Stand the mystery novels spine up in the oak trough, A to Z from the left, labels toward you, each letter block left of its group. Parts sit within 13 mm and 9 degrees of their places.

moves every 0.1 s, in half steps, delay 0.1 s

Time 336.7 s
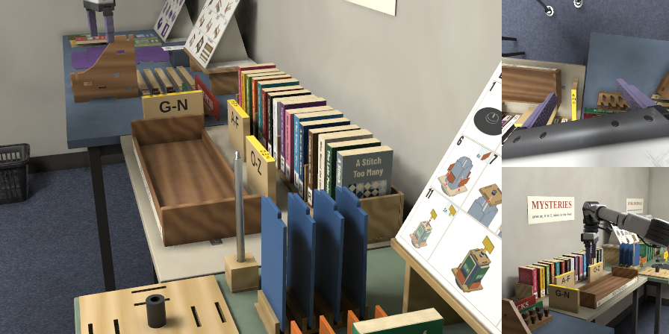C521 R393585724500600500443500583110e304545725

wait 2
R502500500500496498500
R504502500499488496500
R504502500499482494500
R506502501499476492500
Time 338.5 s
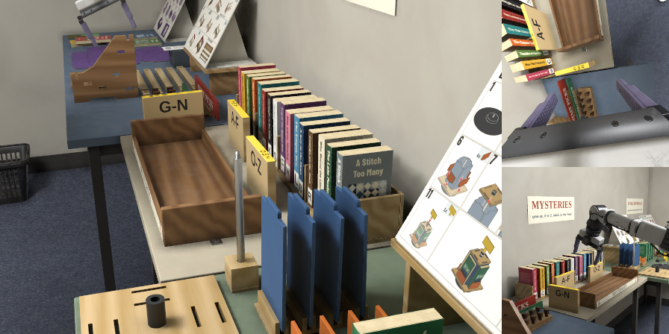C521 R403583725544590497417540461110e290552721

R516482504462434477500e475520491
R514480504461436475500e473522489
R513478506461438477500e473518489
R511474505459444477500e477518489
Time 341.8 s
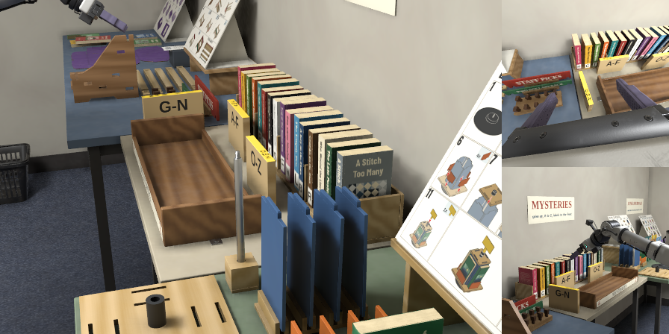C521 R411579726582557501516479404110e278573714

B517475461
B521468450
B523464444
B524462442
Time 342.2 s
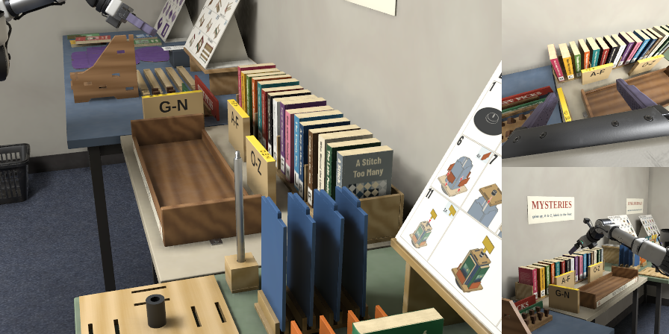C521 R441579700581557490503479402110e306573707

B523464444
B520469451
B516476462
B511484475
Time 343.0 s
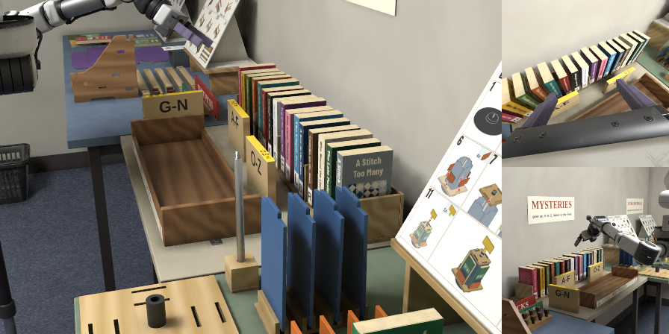C521 R470579665579557477487479403110e339572693

hold
hold
hold
R514514484502496498460
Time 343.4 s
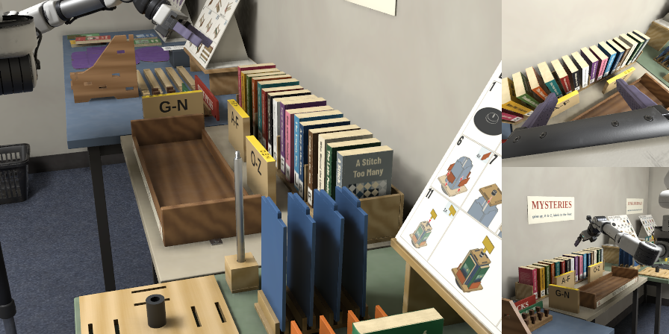C521 R470579665579557477487479403110e339573693

R530530467504490497460
R544546451506486497460
R552554440508482497500e557458511
R556560434511482495460e585480514
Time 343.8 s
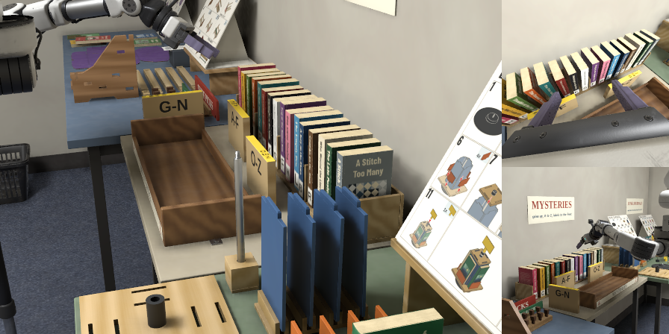C521 R479588655582556487496484401080e347565694

R558560435511482495464e607510517
R558558435509480495500e621530515
R556556434509480495500e632544506
R556558434511480495500e642548493
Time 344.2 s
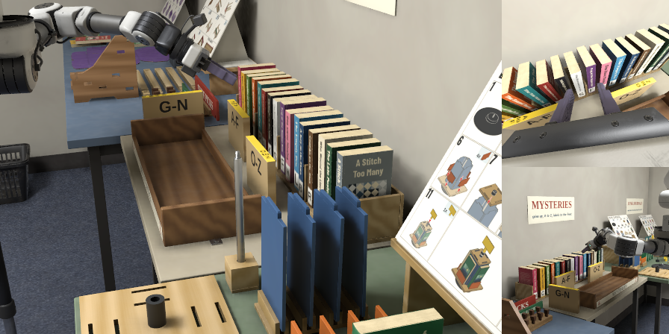C521 R491600641584554502509491401044e371570697

R558558435510480497500e646538480
R556558436510480497500
R552554440510482497500
R540542453508486497500
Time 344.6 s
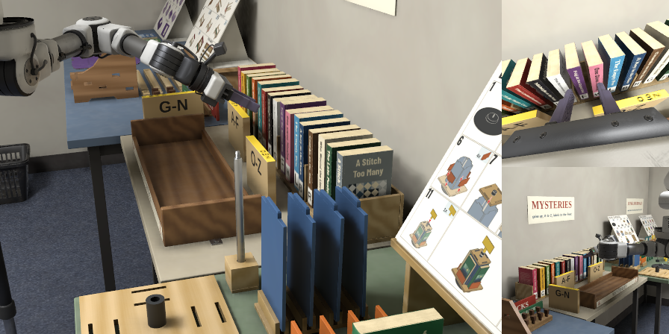C521 R503612627584551518522498402044e401578691

R528530467506490499500
R514514484
hold
hold
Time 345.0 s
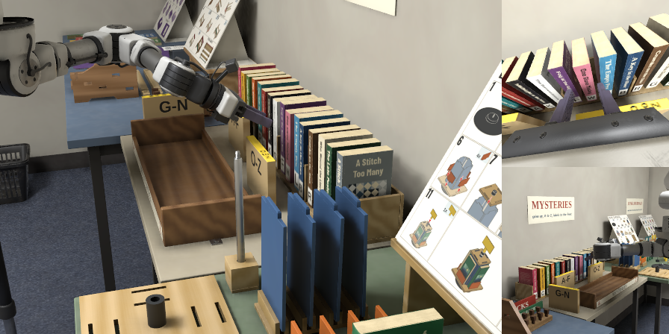C521 R507616623584550523526500404044e410581686

hold
hold
R523514507
R547528512e515508492
R559534515
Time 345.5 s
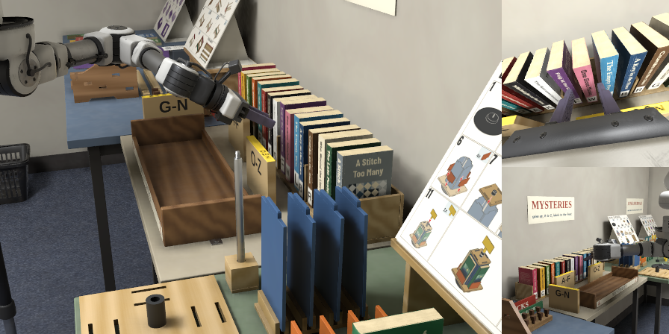C521 R512619624583550523526500404044e412582685

R557534515500500498495
R549530512
R541524511
R524514505
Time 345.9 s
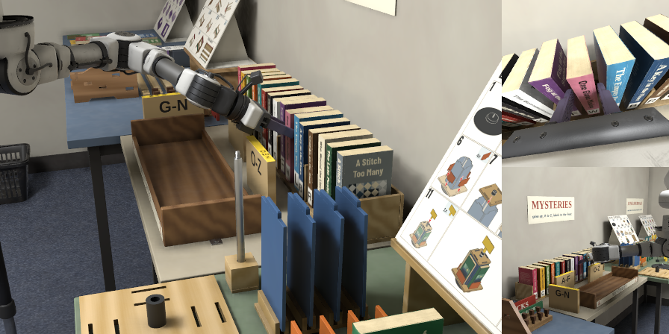C521 R522625627584550523526501404039e416586683

hold
hold
R500498502500500500488
R500500502
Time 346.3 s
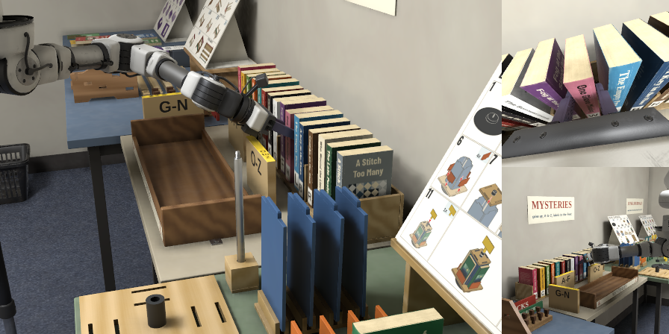C521 R523626627584549523526500403036e416586682

hold
hold
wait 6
R500476502499500506500
R500450502499500510500e506452499
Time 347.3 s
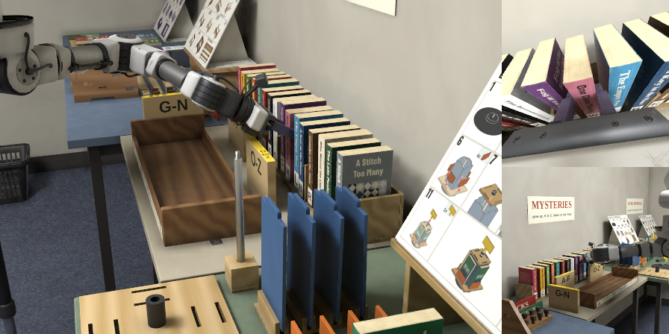C521 R523626627584550523526500403036e416585683

R498418500497500512500
R496402498496500514500
R496394498496500518500
R494398497496500520500
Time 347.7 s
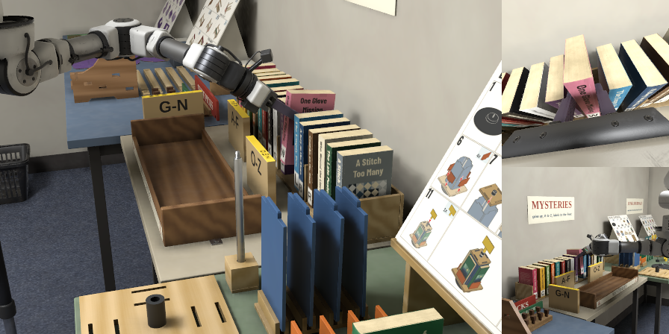C521 R523609628576561521526501404036e417570682

R486412496493500523500
R478430495492500529500
R473448493492500531500
R471462490492500531500
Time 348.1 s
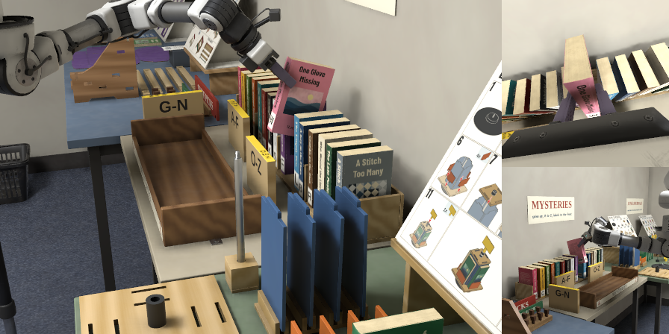C521 R519592627561577517526501403036e419559678

R469468492490500533500
R469468490490498533500
R468474484492498533500
R467480476492500533500
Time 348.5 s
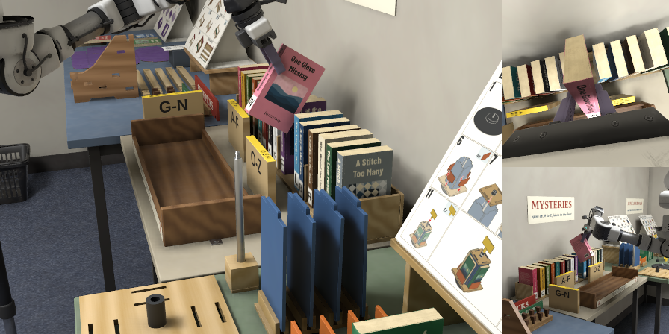C521 R512585624540591511526500404036e423554673

R464490461492500533500
R464500449492500533500
R461512437492500533500
R459520426492500535500e535492460
